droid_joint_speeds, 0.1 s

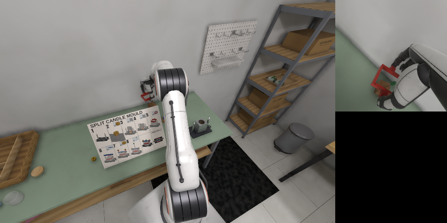R joints 26 42 75 22 39 -59, 775 -249 190, 0 2 -100, 100 2 0, 68, tips 22 7 177, 22 127 178, 9 64 89, -14 60 80, -31 59 72. Torso joints 573. Base. Head -36 45. Camera 4 123 842, 57 -42 -70, -59 -81 1

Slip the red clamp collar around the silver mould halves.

[0.05, -0.17, 0.06, -1.08, -0.21, 1.83, 0.61, 0.000, 0.000, 0.000, 0.000, 0.000, 0.000, 0.000, 0.000, 0.000, 0.003, 0.015, 0.001, 0.000, 0.000, 0.000, 0.000, 0.000, 0.000, 0.00, 0.00, 0.00]
